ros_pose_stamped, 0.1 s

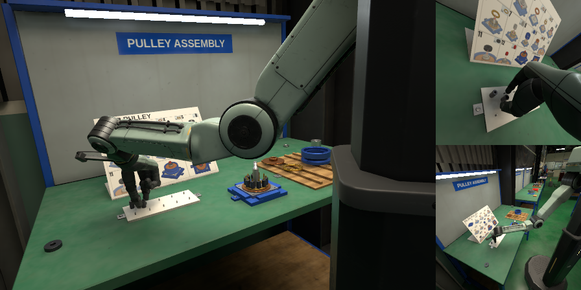R 234 629 29, 4 1 -100, 99 13 4, 12, tips 20 34 149, 21 78 151, 8 52 89, -13 48 79. Base. Camera -360 150 352, 91 34 -23, 33 -94 -7
pose: {position: {x: 0.2343, y: 0.6292, z: 0.0294}, orientation: {x: 0.659, y: 0.751, z: 0.017, w: 0.014}}
gripper: {position: 0.0120}
thumb: {thumb_x: 0.0196, thumb_y: 0.0341, thumb_z: 0.1486}
index: {index_x: 0.0209, index_y: 0.0783, index_z: 0.1505}
middle: {middle_x: 0.0078, middle_y: 0.0521, middle_z: 0.0892}
ring: {ring_x: -0.0133, ring_y: 0.0484, ring_z: 0.0794}
base: {forward: 0.0000, left: 0.0000, turn_left: 0.000}

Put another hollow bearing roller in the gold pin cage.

pose: {position: {x: 0.2346, y: 0.6290, z: 0.0294}, orientation: {x: 0.659, y: 0.751, z: 0.017, w: 0.014}}
gripper: {position: 0.0085}
thumb: {thumb_x: 0.0196, thumb_y: 0.0371, thumb_z: 0.1487}
index: {index_x: 0.0209, index_y: 0.0733, index_z: 0.1505}
middle: {middle_x: 0.0074, middle_y: 0.0524, middle_z: 0.0888}
ring: {ring_x: -0.0133, ring_y: 0.0484, ring_z: 0.0795}
